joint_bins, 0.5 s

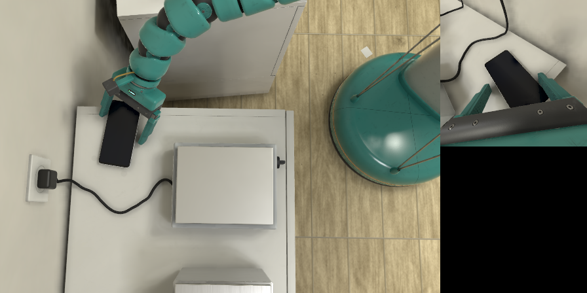R joints 58 26 -13 -1 36 -15 -63, 816 -540 17, 71 13 -69, 18 -98 1, 99. Torso joints 689. Camera 793 -256 941, -11 -10 -99, -72 70 0

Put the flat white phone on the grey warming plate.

167 133 101 121 121 127 124 204 128
